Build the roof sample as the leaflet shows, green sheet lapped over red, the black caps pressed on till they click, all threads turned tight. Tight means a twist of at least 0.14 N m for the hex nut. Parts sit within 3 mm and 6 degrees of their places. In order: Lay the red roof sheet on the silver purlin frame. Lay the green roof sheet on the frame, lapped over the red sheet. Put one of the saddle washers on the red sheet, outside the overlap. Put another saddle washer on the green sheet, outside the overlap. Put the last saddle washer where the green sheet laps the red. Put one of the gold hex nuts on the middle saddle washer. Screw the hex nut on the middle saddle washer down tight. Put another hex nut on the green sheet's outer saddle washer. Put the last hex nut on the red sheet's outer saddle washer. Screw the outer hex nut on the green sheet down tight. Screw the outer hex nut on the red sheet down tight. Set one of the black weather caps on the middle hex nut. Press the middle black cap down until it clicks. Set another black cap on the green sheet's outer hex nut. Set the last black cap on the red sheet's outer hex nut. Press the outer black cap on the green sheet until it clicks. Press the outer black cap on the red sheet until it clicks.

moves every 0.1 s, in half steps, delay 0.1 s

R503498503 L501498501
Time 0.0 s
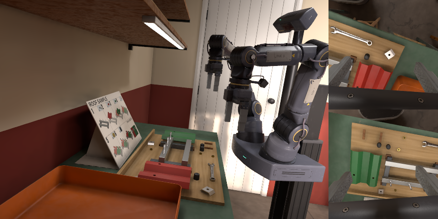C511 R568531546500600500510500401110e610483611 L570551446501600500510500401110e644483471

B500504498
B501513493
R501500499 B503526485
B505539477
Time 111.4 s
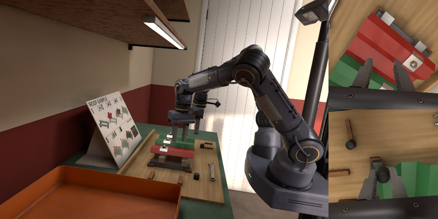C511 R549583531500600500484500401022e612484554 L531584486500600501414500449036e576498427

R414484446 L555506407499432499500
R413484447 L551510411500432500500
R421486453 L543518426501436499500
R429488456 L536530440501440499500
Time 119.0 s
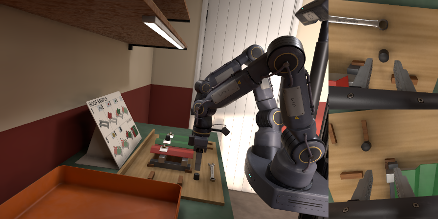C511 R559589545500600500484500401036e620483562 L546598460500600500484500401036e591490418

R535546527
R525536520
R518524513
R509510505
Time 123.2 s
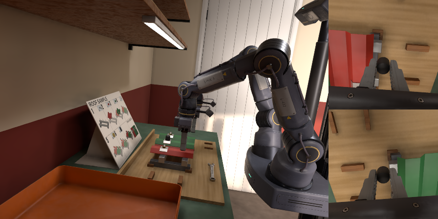C511 R546584544500600500484500401022e612485559 L528582474500600500484500401022e582493426

R415470471 L437476554
R424478474 L447488546e453534536
R432486476 L458504537
R442494480 L469516525
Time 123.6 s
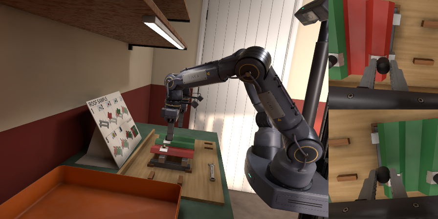C511 R529580538500600500484500401022e600491554 L516580484500600500484500401022e573500434

R457506485 L481520515
R467518489 L492520509
R481522494 L500512503
R493518496 L503504500
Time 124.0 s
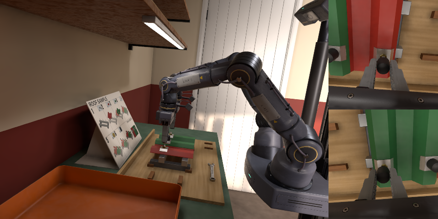C511 R521583536500600500484500401022e593496551 L513584487500600500484500401022e570503437

R499510499
hold
hold
hold
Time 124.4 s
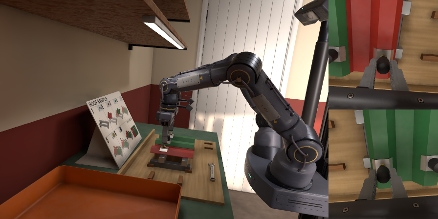C511 R521584536500600500484500401022e593496551 L513584486500600500484500401022e570503436

R503500500 L503500500
R503504500 L503506500
R503510500 L503510500
R503512500 L503510500
R503510500 L503508500
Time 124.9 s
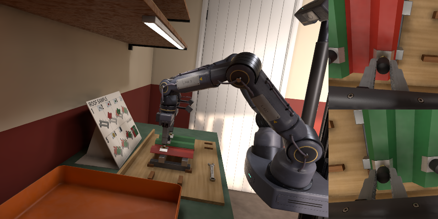C511 R521586536500600500484500401022e592497551 L513586487500600500484500401022e570503436

R501508501 L501508499
R501506501 L501506499
R503504500 L501506501
R503504500 L501506501
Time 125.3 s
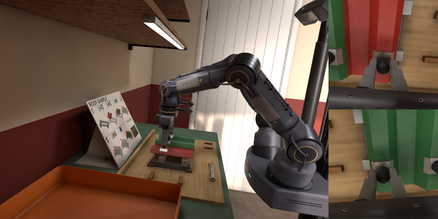C511 R521588536500600500484500401022e592497551 L513588486500600500484500401022e569503437

R503506500 L503506500
R503506500 L503506500
R501506499 L503506500
R500504500
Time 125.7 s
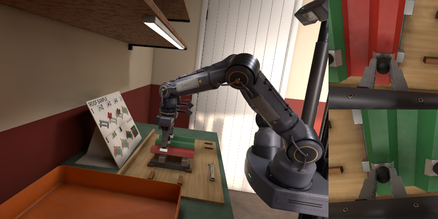C511 R521589536500600500484500401022e591497551 L513589487500600500484500401022e569504437

hold
hold
R503502500500500500510 L503502500500500500510
R503502500500500500509 L503502500500500500508
hold
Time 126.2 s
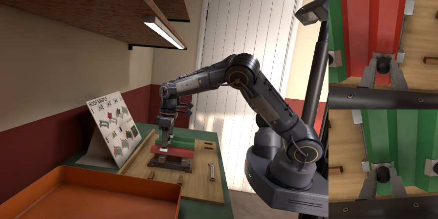C511 R521589536500600500484500401028e591498551 L513589486499600500484500401022e569504437

hold
hold
hold
R503494500 L500494500
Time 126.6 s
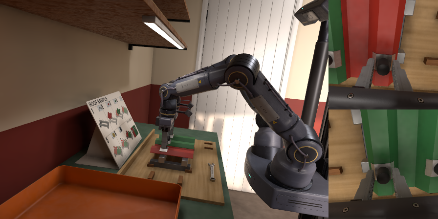C511 R521590536500600500484500401031e591498551 L514590486500600500484500401030e569504437

R503484500 L500484500
R501476499 L501476501
R501470499 L503470500
R503472500501500501470 L503472500500500500470
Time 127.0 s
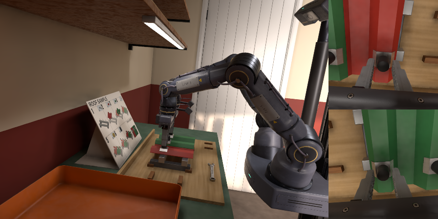C511 R521586536500600500484500401031e592497551 L513587487500600500484500401030e569503437

R501480501 L503480500
R503490500 L501488501
hold
R503500500 L500500500
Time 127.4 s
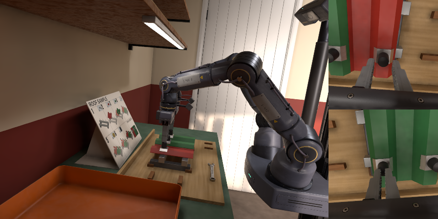C511 R521583536499600500484500401000e593496551 L513583487500600500484500401025e570502437

R501502501 L501502499
R501504501 L501504499
R503506500 L503506500
R503508500 L503508500
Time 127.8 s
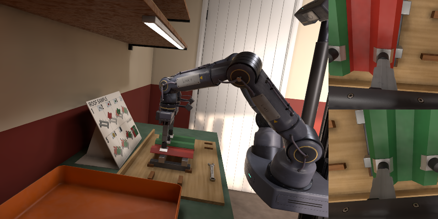C511 R521584536499600500484500401000e593496551 L513584486500600500484500401000e570502437

R503514500 L503514500
R503520500 L503518500
R503526500 L503526500
R501532501500500497500 L503530500
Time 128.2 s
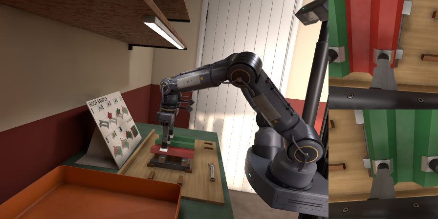C511 R521585536498600500484500401000e593496551 L513585486499600500484500401000e570503437

R500532500 L501532501
R501526499 L501526501
R501508499 L501508501
R504490504 L503490494
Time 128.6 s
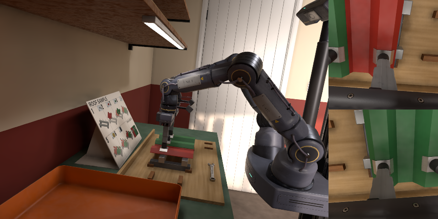C511 R521585536499600500484500401000e592497551 L513585486499600500484500401000e569503437

R514476518 L506476478
R526466537500500500540 L514466458500500500540
R542468558499500501540 L523468434500500500540
R548478571499500501540 L523478415500500500540
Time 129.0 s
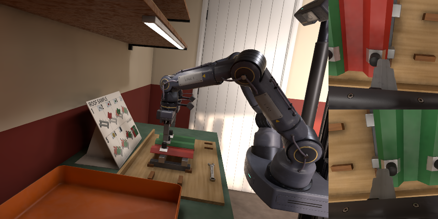C511 R524581541500600500484500401000e596495553 L515581481500600500484500401000e572501434

R553484584500500500540 L524484406500500500540e540478439
R553486584501500499540 L524486406500500500540
R552486583501500499540 L523486404500498500540
R547486576500500500540 L522486414500500500540
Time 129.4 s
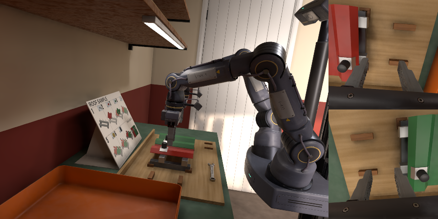C511 R535577558500600500484500401045e606489562 L519577461500600500484500401058e581495422

R540488563500500500540 L519488428500500500540
R532492551500500500540 L516492444500500500531
R524494536500500500529 L511494458
R517496523 L507496471
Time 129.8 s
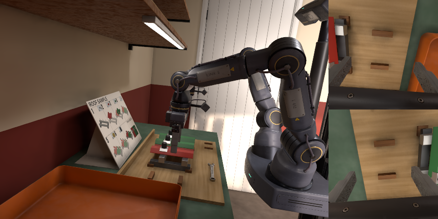C511 R543575572500600500484500401110e615486568 L523575446500600501484501401110e591491415

R508496510
hold
hold
hold
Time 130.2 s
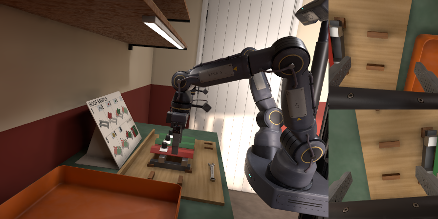C511 R544575573500600500484500401110e616486568 L523575444500600500484500401110e592491414

hold
hold
hold
hold
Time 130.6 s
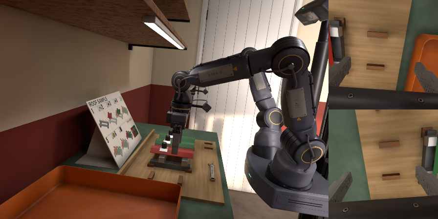C511 R543575573500600500484500401110e616486568 L523575445500600500484500401110e592491414

hold
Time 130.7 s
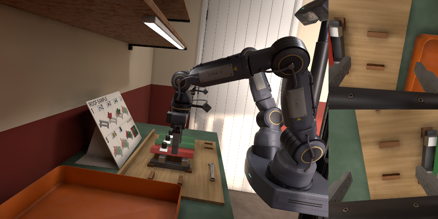C511 R543575573500600500484500401110e616486568 L523575445500600500484500401110e592491414

hold
hold
hold
hold
hold
hold
hold
hold
hold
hold
hold
hold
hold
L503498500
done
